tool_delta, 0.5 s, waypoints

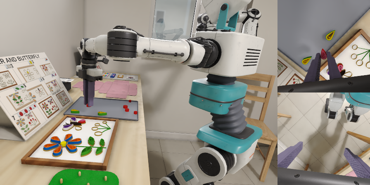R 386 96 1170, 0 100 0, -76 0 -66, 128. L -209 299 778, 0 100 0, 79 0 -62, 19. Base. Camera 370, 3 28 96, 100 -9 0

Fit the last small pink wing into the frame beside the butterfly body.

R500500500 L439548502499500415498
